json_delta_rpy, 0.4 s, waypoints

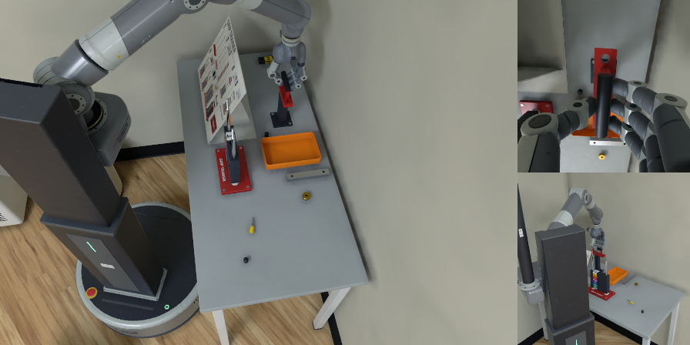R 513 -519 956, 0 0 -100, 34 -94 0, 13, tips 0 -20 175, 30 17 177, 0 16 177, -30 16 178. Base. Camera -561 -576 1981, 54 7 -84, 17 -99 3

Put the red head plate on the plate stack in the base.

{"arm": {"position": {"x": -3.4, "y": 2.2, "z": 148.4}, "grip": 0.00, "thumb": {"thumb_x": 0.0, "thumb_y": 27.8, "thumb_z": -14.4}, "index": {"index_x": 0.0, "index_y": -15.8, "index_z": -6.0}, "middle": {"middle_x": 0.0, "middle_y": -15.9, "middle_z": -6.0}, "ring": {"ring_x": 0.0, "ring_y": -15.6, "ring_z": -6.6}}}
